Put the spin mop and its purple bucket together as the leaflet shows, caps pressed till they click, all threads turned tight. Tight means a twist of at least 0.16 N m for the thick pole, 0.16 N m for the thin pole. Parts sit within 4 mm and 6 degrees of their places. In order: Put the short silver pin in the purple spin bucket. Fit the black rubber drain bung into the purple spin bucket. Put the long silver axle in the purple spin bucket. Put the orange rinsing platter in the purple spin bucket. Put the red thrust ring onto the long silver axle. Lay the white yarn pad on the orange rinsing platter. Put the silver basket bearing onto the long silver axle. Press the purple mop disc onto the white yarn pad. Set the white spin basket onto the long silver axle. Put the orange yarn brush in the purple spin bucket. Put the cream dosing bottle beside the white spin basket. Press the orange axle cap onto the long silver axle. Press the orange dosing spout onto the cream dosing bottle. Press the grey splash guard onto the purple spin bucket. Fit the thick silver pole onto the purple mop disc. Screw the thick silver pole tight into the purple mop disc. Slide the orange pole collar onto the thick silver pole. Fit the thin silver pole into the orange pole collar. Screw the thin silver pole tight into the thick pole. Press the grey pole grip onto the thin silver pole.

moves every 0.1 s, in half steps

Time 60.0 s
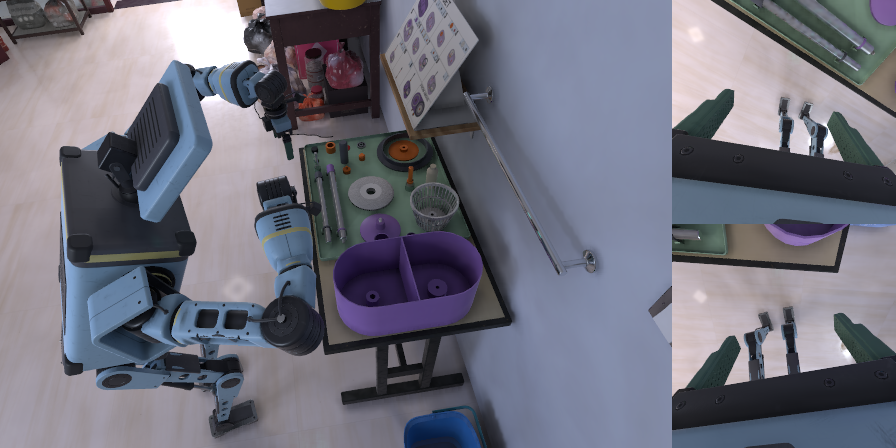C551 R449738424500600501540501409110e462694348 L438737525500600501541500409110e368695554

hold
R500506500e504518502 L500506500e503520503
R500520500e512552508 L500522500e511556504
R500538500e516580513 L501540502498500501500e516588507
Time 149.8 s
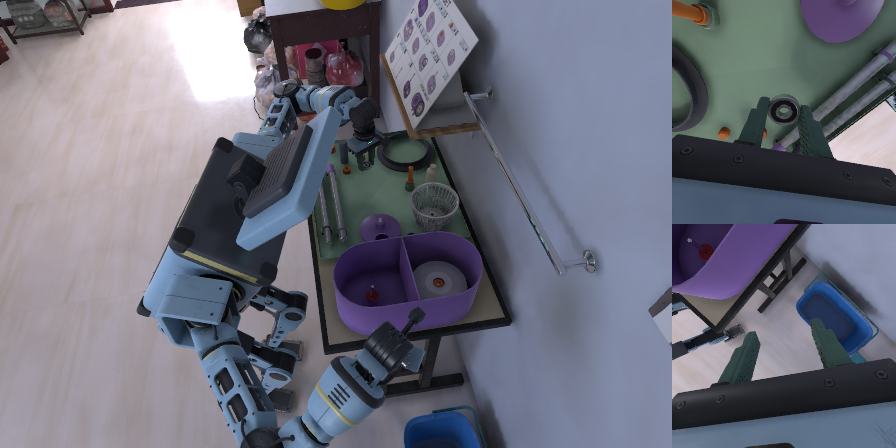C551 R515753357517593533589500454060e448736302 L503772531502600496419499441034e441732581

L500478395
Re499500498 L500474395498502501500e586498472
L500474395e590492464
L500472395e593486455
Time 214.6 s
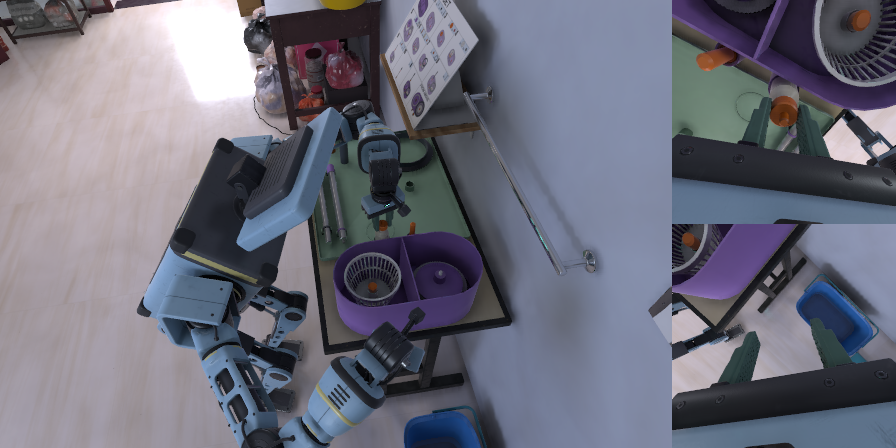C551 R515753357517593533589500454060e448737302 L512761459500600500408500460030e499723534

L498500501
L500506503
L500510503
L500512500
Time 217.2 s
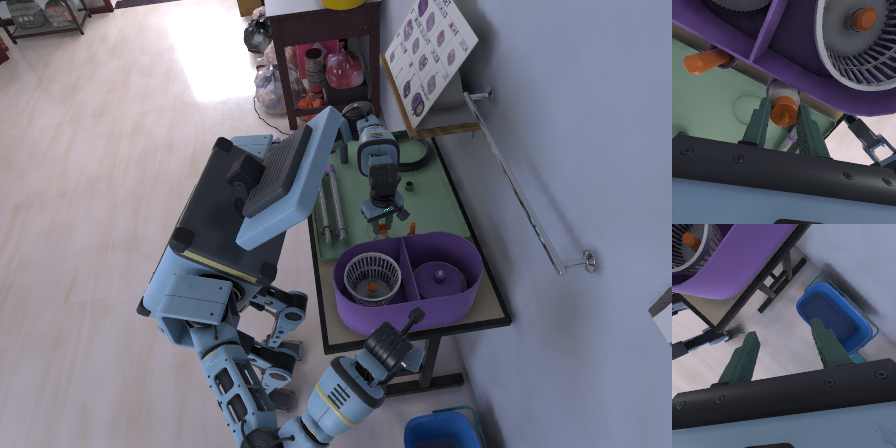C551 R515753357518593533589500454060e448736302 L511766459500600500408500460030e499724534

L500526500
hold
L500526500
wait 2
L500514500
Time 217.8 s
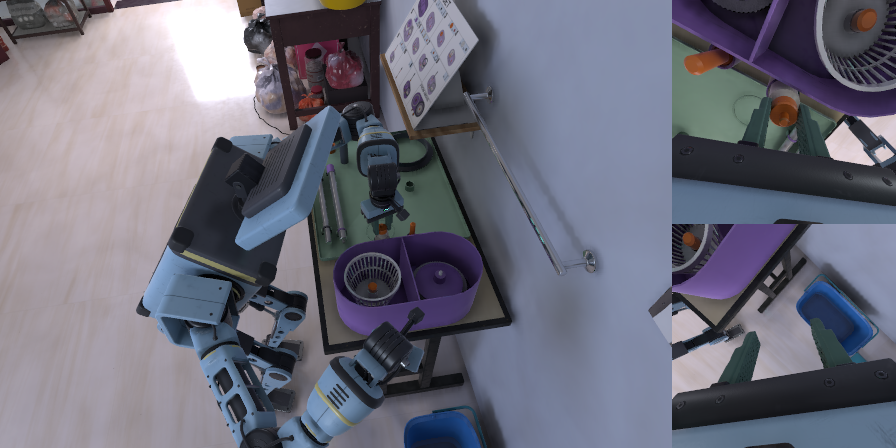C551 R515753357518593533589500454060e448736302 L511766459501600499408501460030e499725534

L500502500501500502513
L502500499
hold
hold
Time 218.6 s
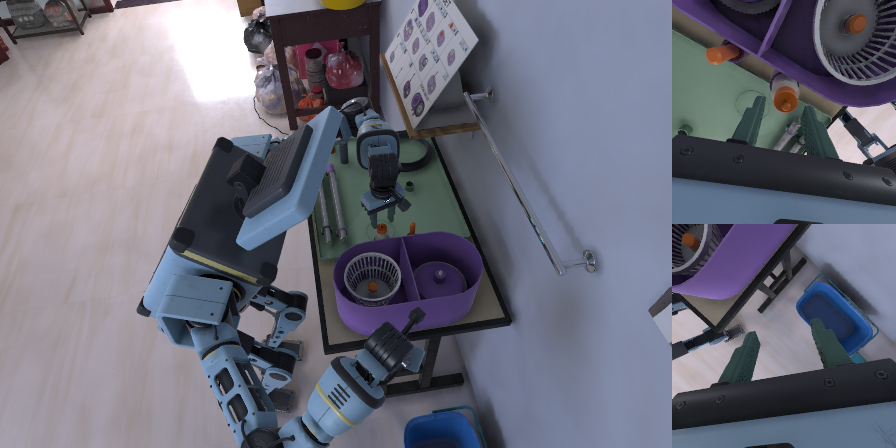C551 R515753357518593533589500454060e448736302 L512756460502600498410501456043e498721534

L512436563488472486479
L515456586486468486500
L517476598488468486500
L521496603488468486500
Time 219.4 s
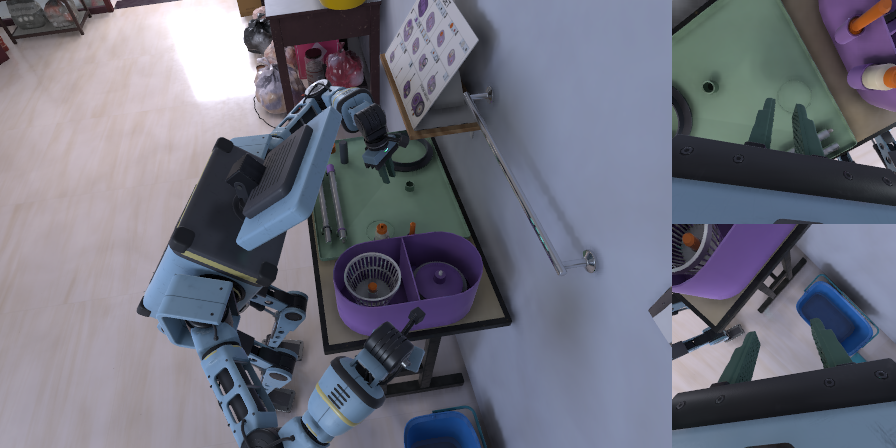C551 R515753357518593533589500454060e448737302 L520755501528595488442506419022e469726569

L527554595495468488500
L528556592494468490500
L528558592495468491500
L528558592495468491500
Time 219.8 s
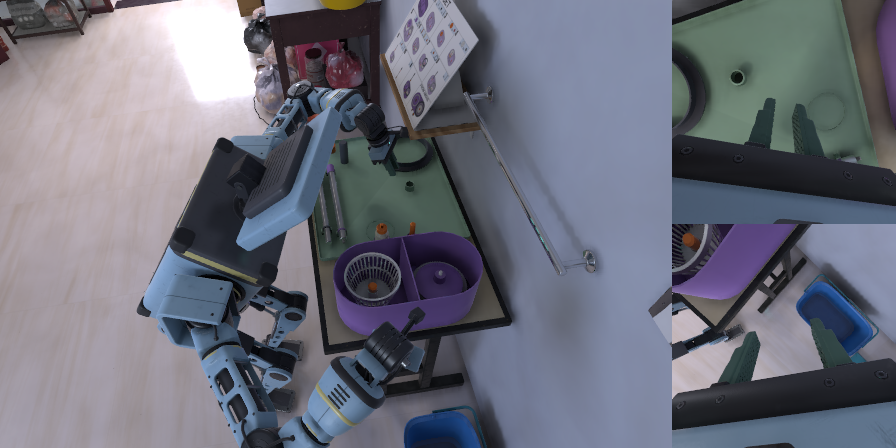C551 R515753357518593533589500454060e448737302 L526767522537592491464506407022e453732577

R501500504 L529558590496468493500
R507494533499494498500 L530558592498468494500
R514488567497488497460 L530558592498468494500
R519486591496480498460e566484547 L530558592496468495500
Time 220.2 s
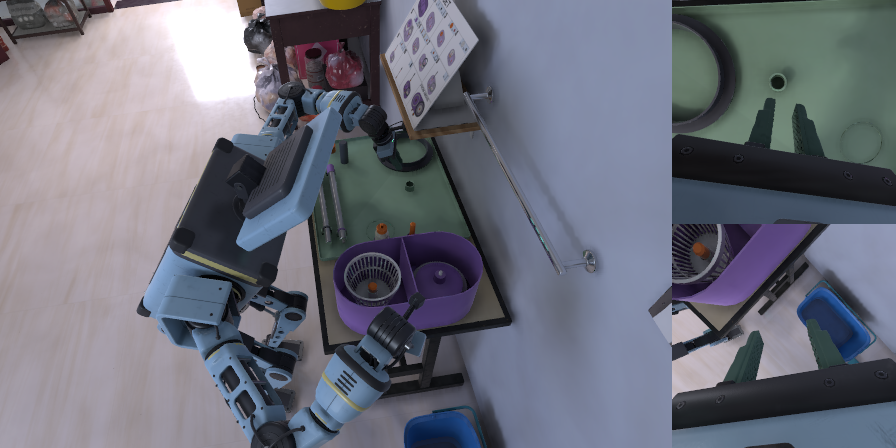C551 R517751367517593533591498459045e453736306 L533780542542591499488504401022e443734580

R521484603493470498460e572480557 L530558592495468497500
R521486605490466498462e578480571 L531560589496470498500
R520488604489468499500e575478580 L530560585496472501500
R520490604486468502500e572472588 L527554572496478501500
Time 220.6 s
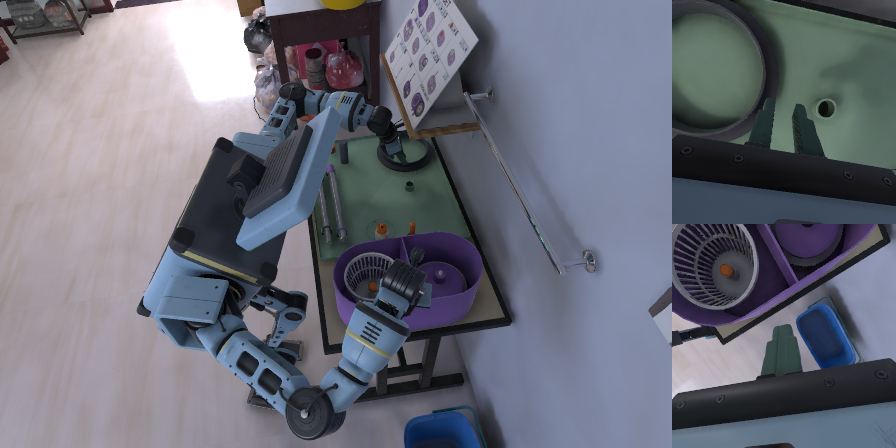C551 R522748390509595529598496483000e469732321 L540793561542591505510501400022e443734580

R520490604484468503500e566464596 L522546554497484500500
R518494602480470504500e556446604 L513528528
R520490598479472502500e543432607 L505506509e504498499
R517496585480476504500e531440602 Le500502500
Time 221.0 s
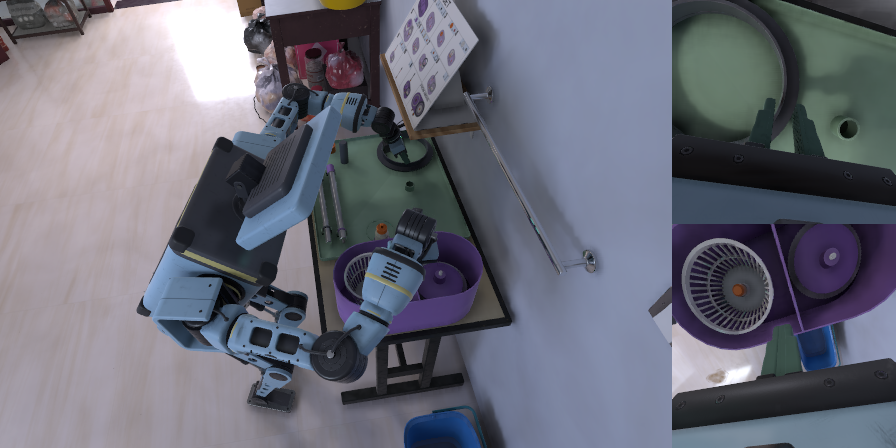C551 R526746412501599515600498506000e482721343 L542798567542591506514500401022e445735580

R515500568483480504500e522458591
R509500539490488501500e511482553
hold
hold
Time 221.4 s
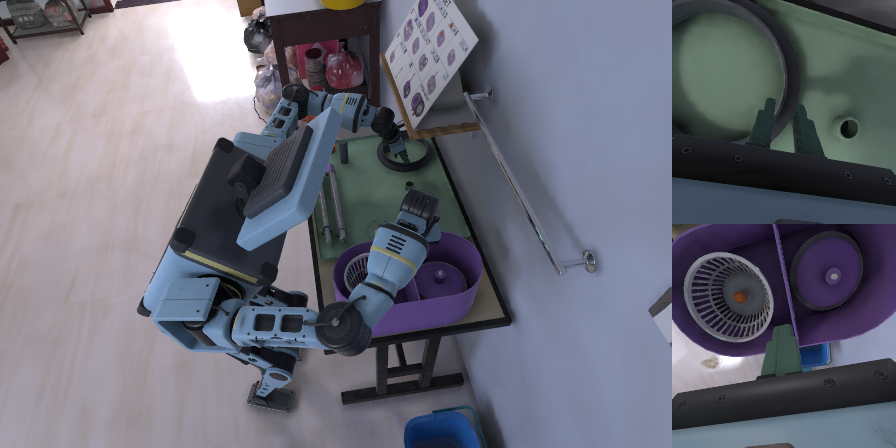C551 R528746419499600508599500513000e485715356 L542798567542591506514500401022e444736580

hold
L511524501
L521546503
L521542503
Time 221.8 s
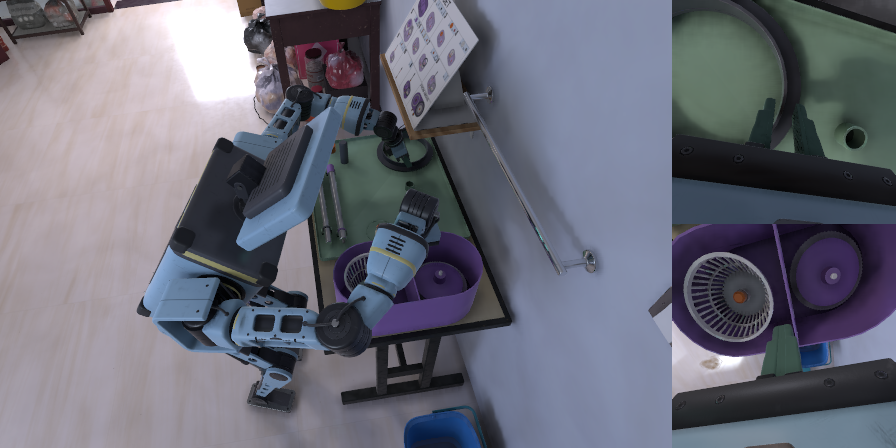C551 R528746419499600509599500513000e485715355 L545804567542591506514500401022e447737579

L513526502
L506512500
hold
L500500500
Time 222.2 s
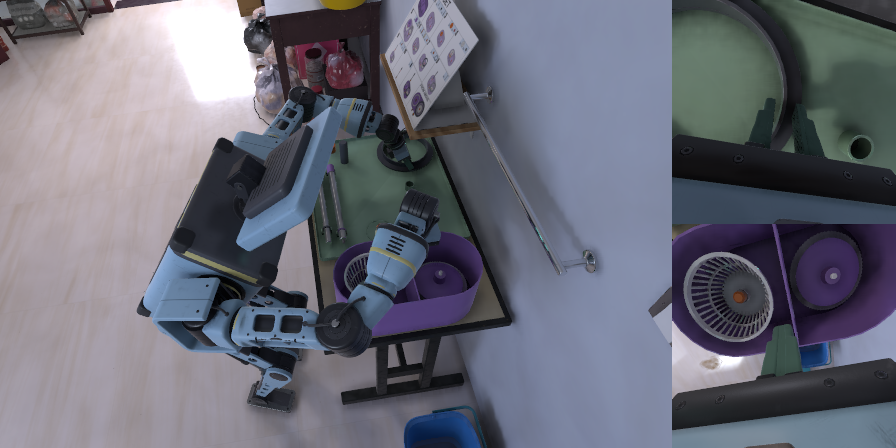C551 R528746419499600509599500513000e484715355 L546806567542591506514500401022e449738578

L500500500500498500478
hold
L500500500
hold
hold
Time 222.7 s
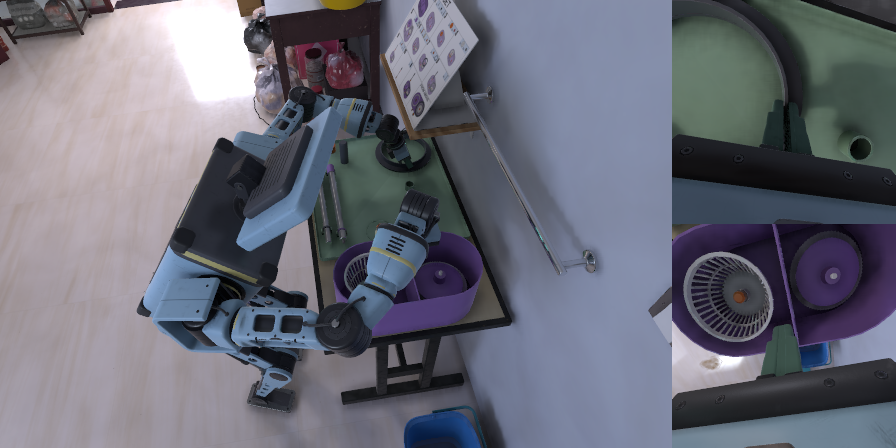C551 R528746419499600509599500513000e485715355 L546806567542591506515500401004e449738578

hold
L496468495
L490438485
L475426464
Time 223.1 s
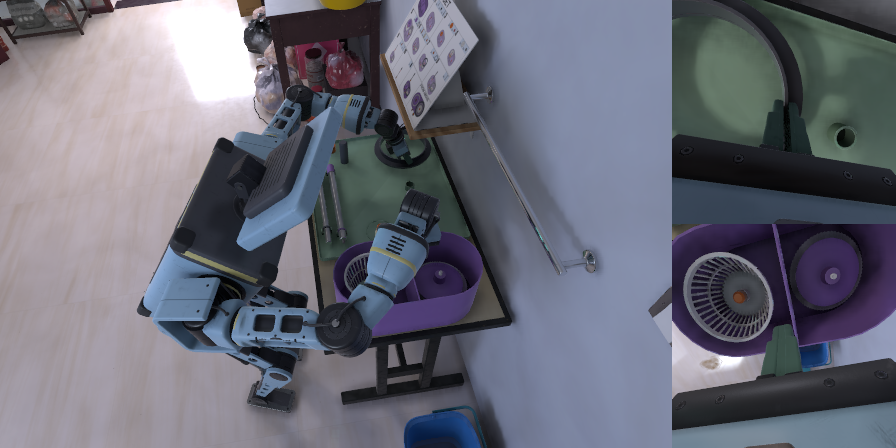C551 R528746419499600509599500513000e485715355 L544798565542591506515500401004e447736579

L462430443
L456438430
L456444422
L457450418
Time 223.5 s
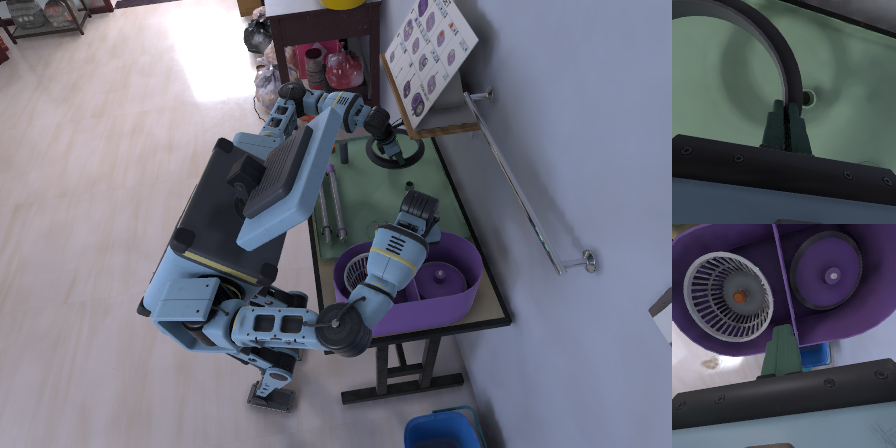C551 R528746419499600509599500513000e485715355 L535784549542590506515500401004e443734580

L459454414
L462454412
L465454409
Re498500501 L470454408e544492487
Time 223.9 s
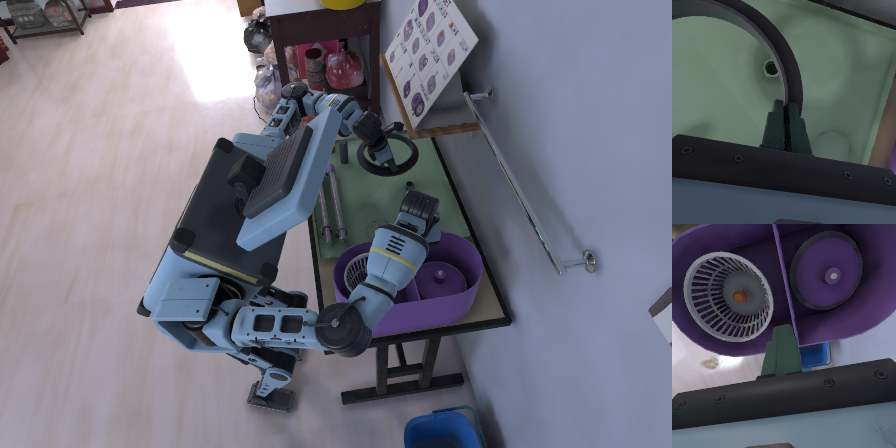C551 R528746419499600509599500513000e485715355 L526774530542590506515500401004e446734579

L472456408500504503500e555488482
L473458413501510507500e564486477
L474462417500518513500e566486473
L478464427501524517500e563484473
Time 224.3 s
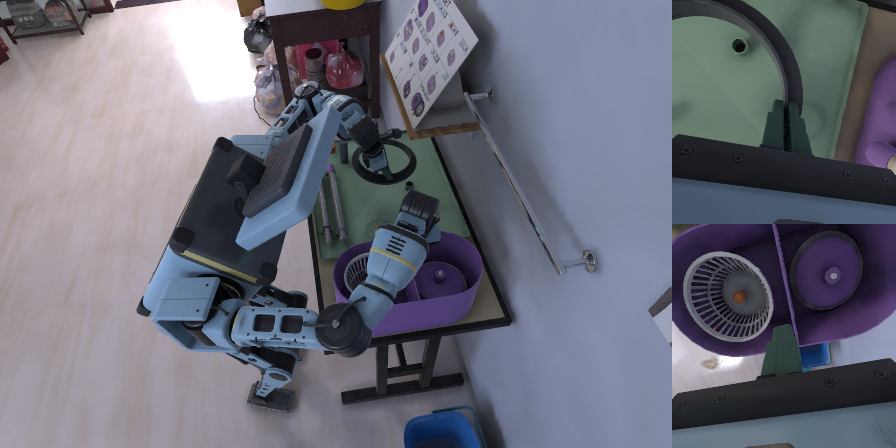C551 R528746419499600509599500513000e485716355 L521765512537593503506501400004e459731575

L480468433503530519500e561484470
L481468435503530519500e560482463
Re499498498 L480466433503532519500e560476460
L479462431504532517500e559476455
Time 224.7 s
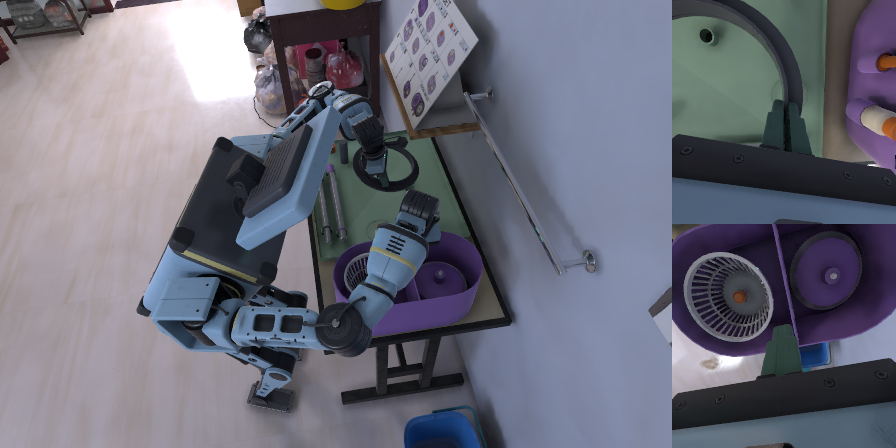C551 R528746419499600509599500513000e485715355 L516758497523597498482502402004e472727567

L479460429506532516500e561474448
L479458426506534513500e560470441
L477458423505534512500e556470440
L472460417504534507500e552468435
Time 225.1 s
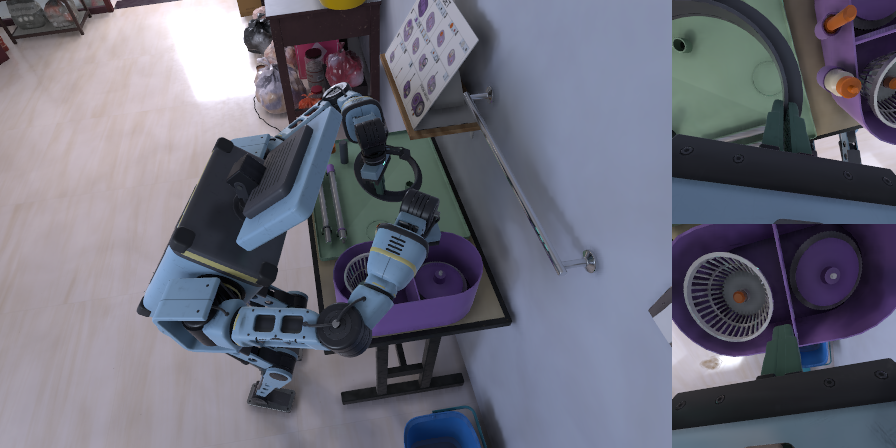C551 R528746419499600509599500513000e485716355 L511749481513599497458503409004e485720555

L466466411502534506500e544456431
L463476406501534504500e537452429
L460486406500534500500e534462429
L457498403497532497500e535476426
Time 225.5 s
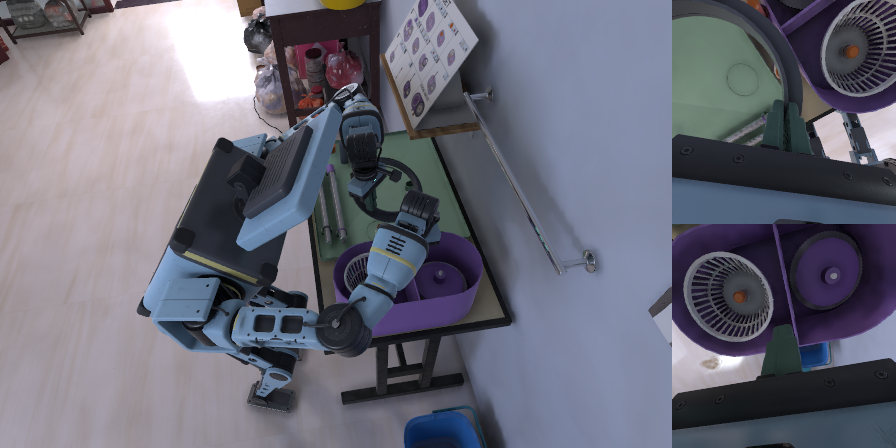C551 R528746419499600509599500513000e485716355 L503744460511599496436504423004e494711539

L457508403495530497500e533488425
L457516405492530494500e529494426
L457520405489528491500e526498431
L457524405484526490500e523508431
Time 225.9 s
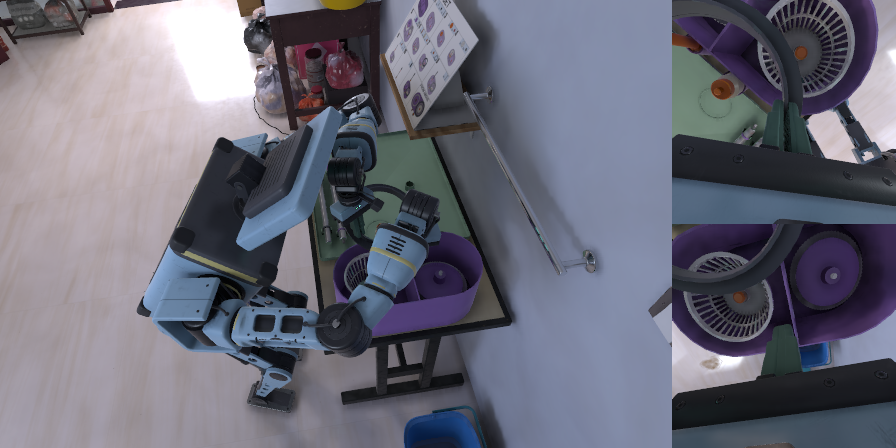C551 R528746419499600509599500513000e485716355 L494748439514598487421503439004e500709523

L457528405481526490500
L458536407478524490500e521530435
L459540411475520489500e520540444
L468544431477516491500e515542459
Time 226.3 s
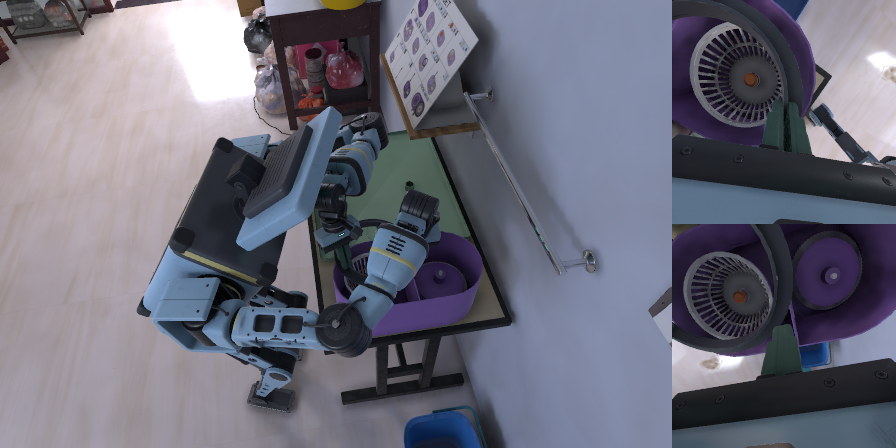C551 R528746419499600509599500513000e485716355 L485756419518593469412501453004e505715508

L479544450481512493500e509534474
L489528475489506496500
hold
hold
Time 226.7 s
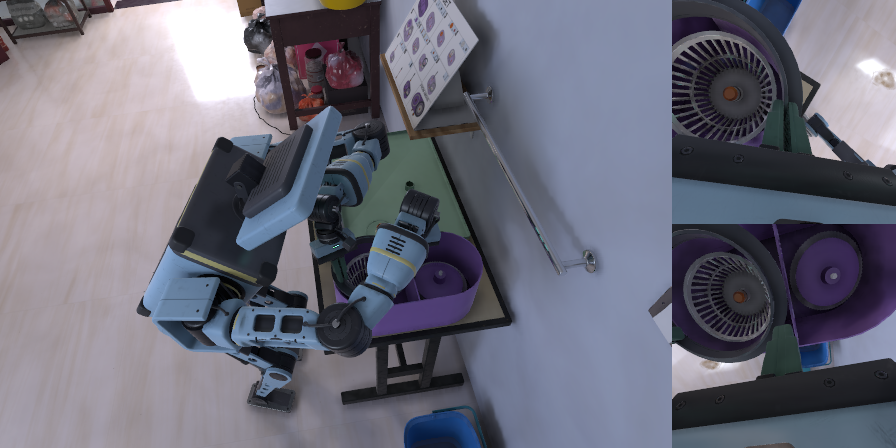C551 R528746419499600509599500513000e485716355 L482761415518591462410500457004e506720505

hold
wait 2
L502500499
L503500500
L503500500
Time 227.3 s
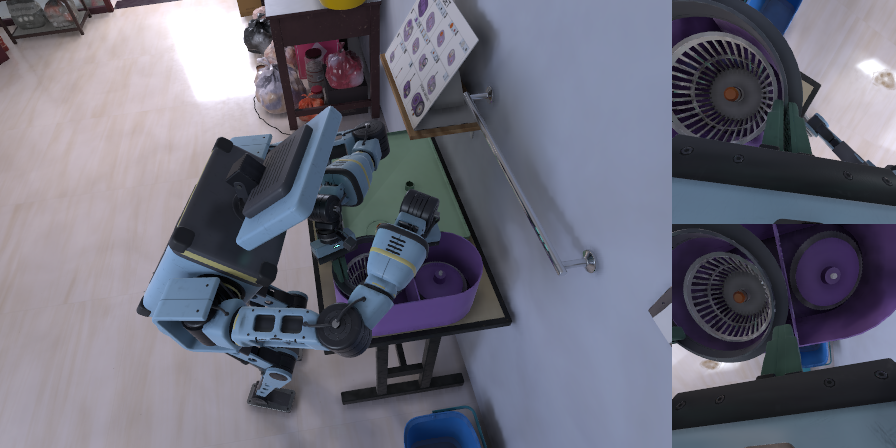C551 R528746419499600509599500513000e485716355 L483761415518591462410500457004e506720505

hold
hold
hold
L503502497500500494500
L506506495501500489500
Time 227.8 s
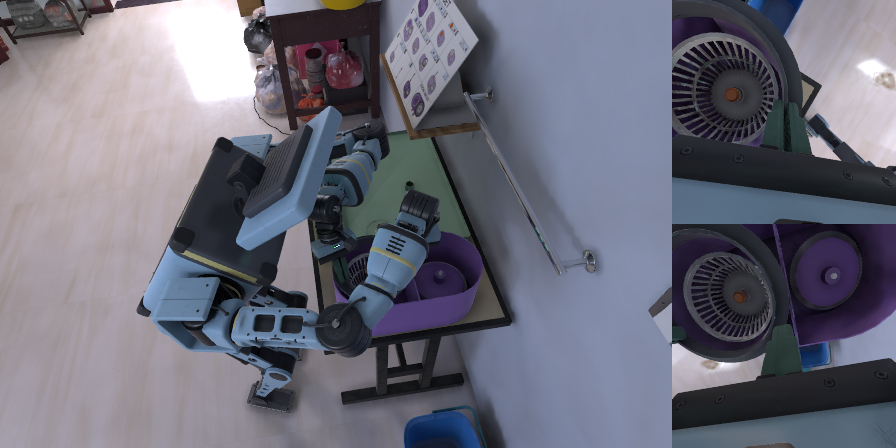C551 R528746419499600509599500513000e485716355 L483762415520590462410501457004e506720505

L508506494501500486500
L508506494501500486500
L503512497
L499516498
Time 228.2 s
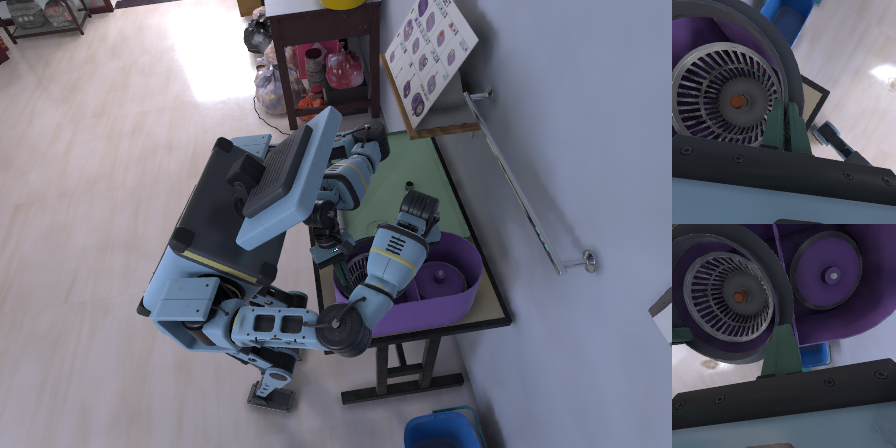C551 R528746419499600509599500513000e485716355 L485764413527589463410509457004e506719502

L494510500502500499500
L489504499
L492502499500500506500
L500502500498500513500
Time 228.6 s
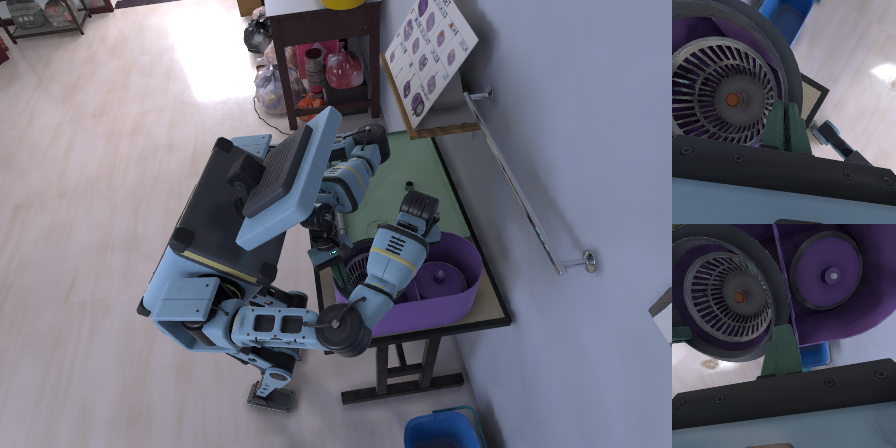C551 R528746419499600509599500513000e485716355 L483765413526589463410508457004e506720501

L504504502499500514500
L503504500499500511500
L502502499
L503500500498500501500
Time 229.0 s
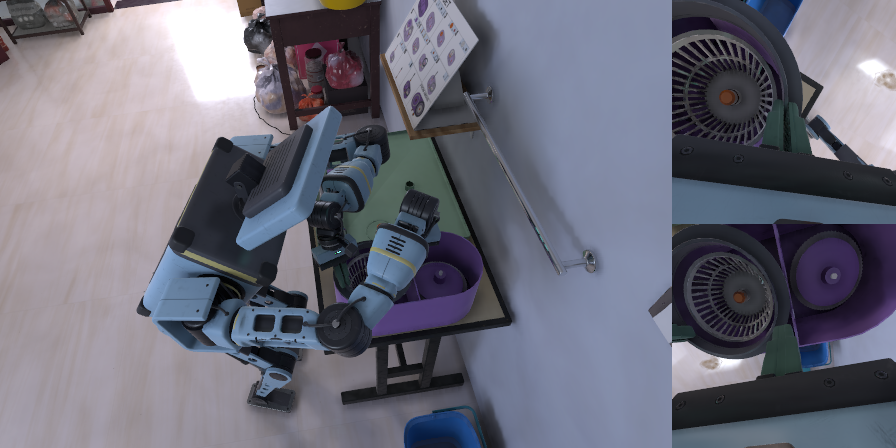C551 R528746419499600509599500513000e485716355 L483766413519591462410500456004e507723503

hold
hold
R494522524
R485544547
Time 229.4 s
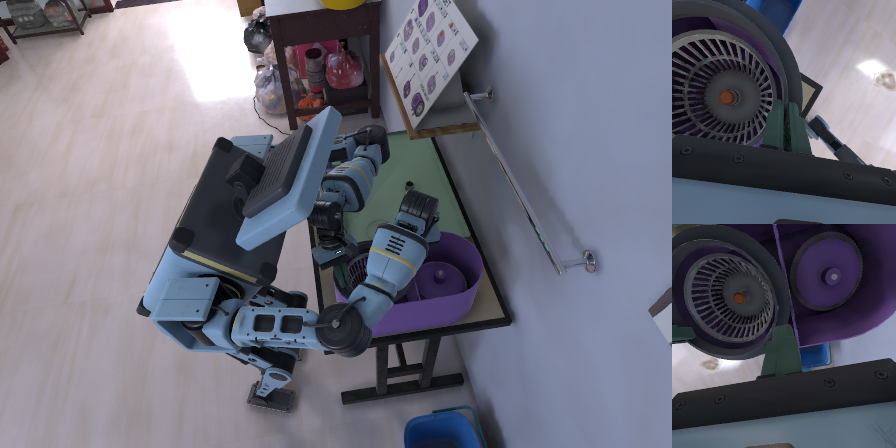C551 R527748420499600509599500513000e485716356 L483766413518591462410500456004e507723504

R483554554498500501500
R485552547
R490548529
R496540511e503518500
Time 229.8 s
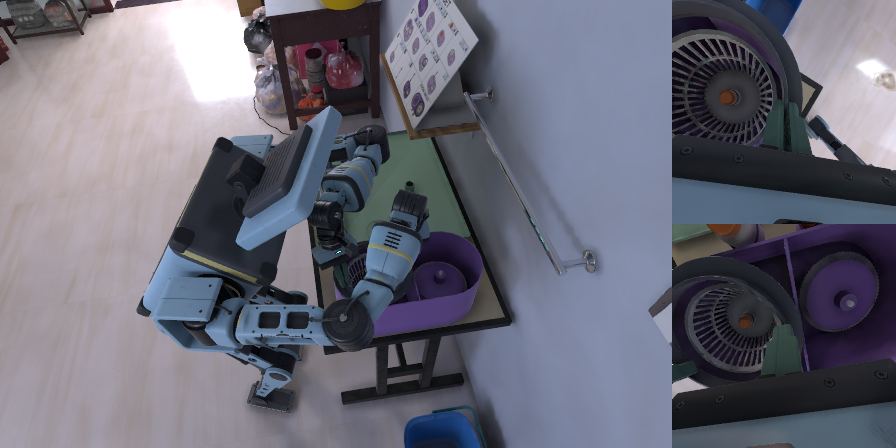C551 R524759430498600508599500513000e487722361 L483766413518590461410500457004e507723504

R500528503e499510493 L503506497
R500520500e502508499 L503510497
R502514499e500506497 L506512498
R502518499 L506516498
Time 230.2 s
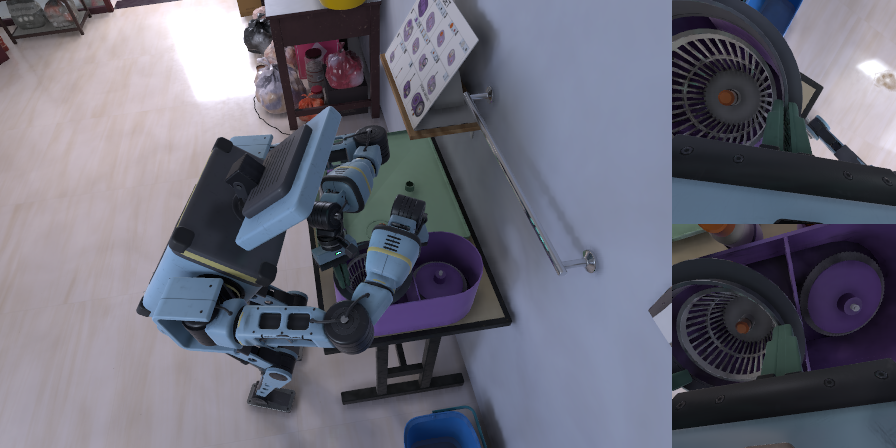C551 R524763430499600508599500513000e487724360 L483767413518591462410500456004e507724503

L506516498
R503518500
hold
hold
L507516496
R503520500 L507518496
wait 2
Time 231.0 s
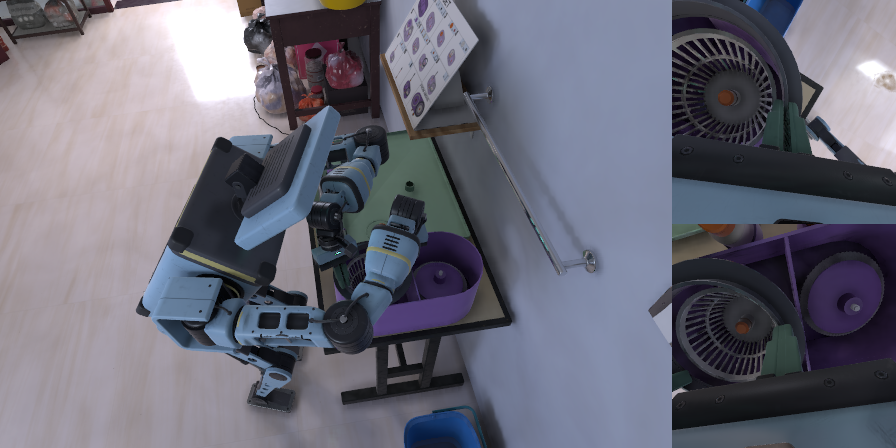C551 R524763430499600508599500513000e487724361 L483767413519590461410500456004e507724504

R503510500 L503508497
R503502500 L502502499501500502518
R503494500 L500500500
R503486500
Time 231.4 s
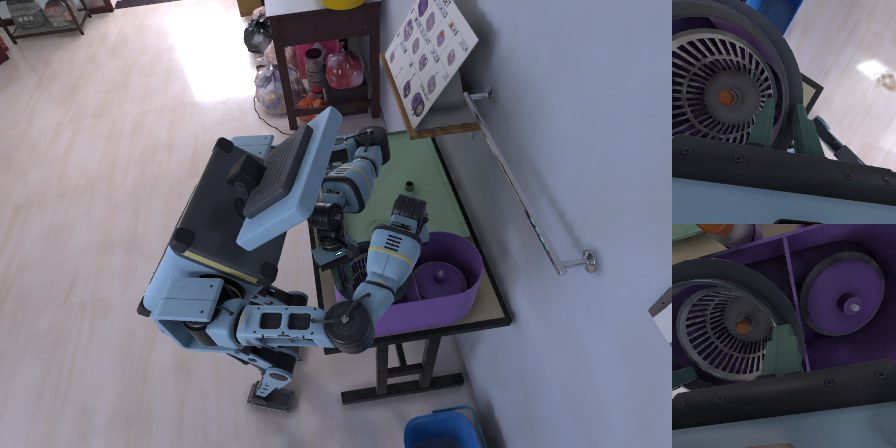C551 R524762430498600508599501513000e487724361 L484767413518590462410500456022e507724503

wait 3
R500500500
L500500500
hold
hold
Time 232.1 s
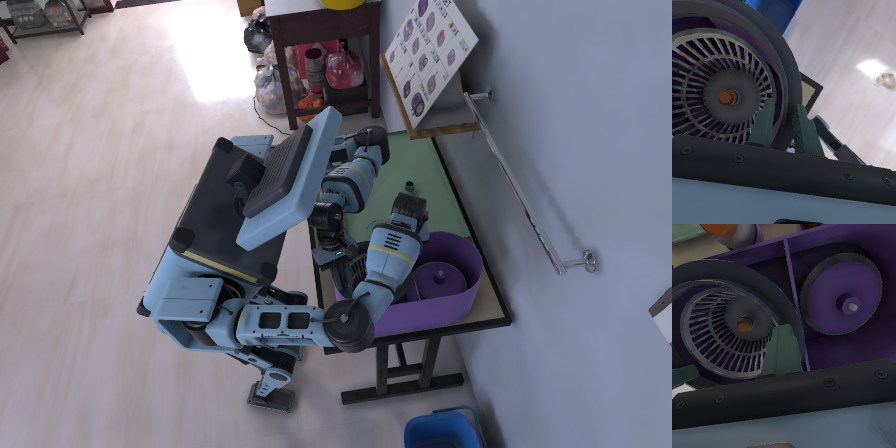C551 R524761431498600508599500513000e487723361 L483767413518591462410500456022e507724503

R500496500 L500496500
R500486500e501508504 L500486500e500502500
R500472500e501508507 L500474500e499504498
R500462500e498496510 L500462500e496494495
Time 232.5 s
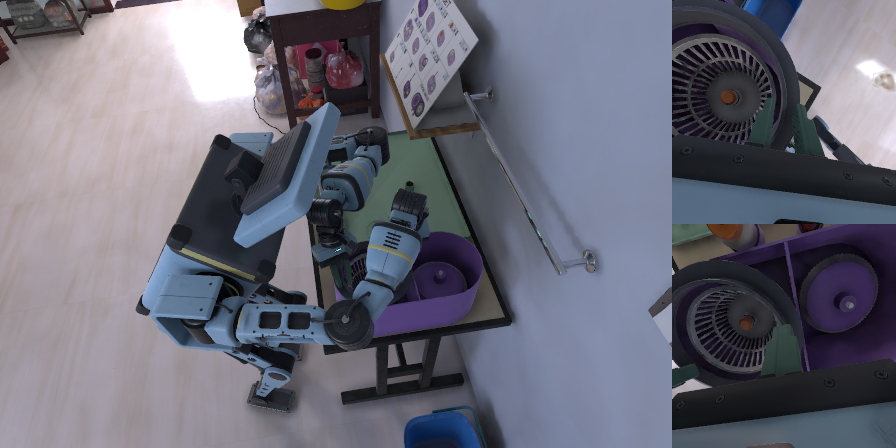C551 R524757430499600508599500513000e487723362 L483762413518591462410500456022e507724503

R500452500499500498500e496484511 L500452500500500497500e496482495
R500444500e498476513 L500446500e495478497
R500452500e496476511 L500454500e495476497
R501458502e496474508 L502458499e494474500
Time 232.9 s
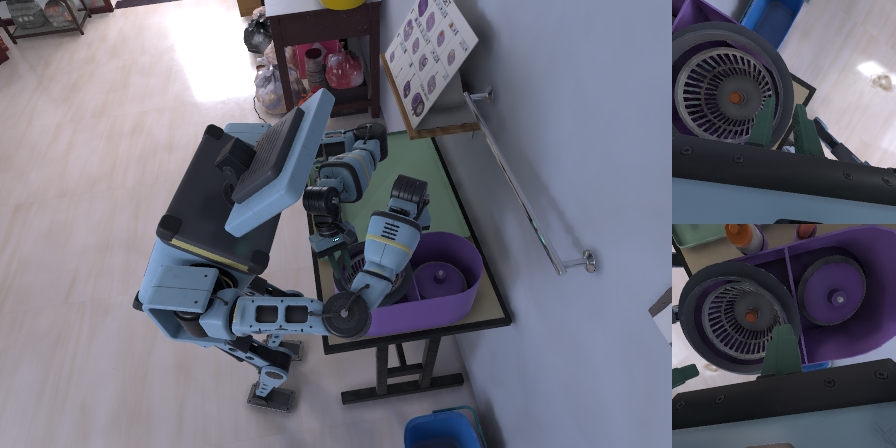C551 R524745430499600508599500513000e486719365 L483751413519590462410501456022e506719502

R500466500500500500500e495476507 L502466499e494476500
R500460500e494472505 L500462500e493472501
R500454500e494466508 L500454500e493468501
R500456500e494466508 L500456500e493468501
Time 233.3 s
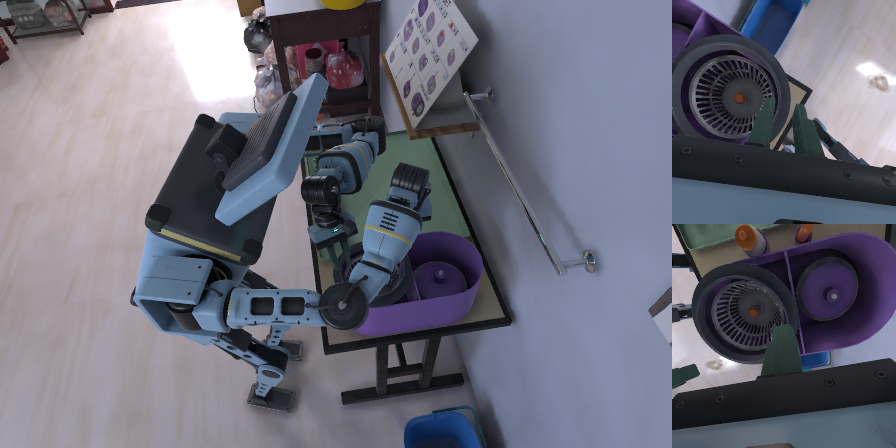C551 R524736430499600508599500513000e485712367 L483742413519590462410501456022e504713502

R500464500e492470506 L500464500e493472501
R500464500e492470506 L500464500e491472502
R500462500e492470509 L500460500e491472502
R500464500e489472509 L500464500e490474503
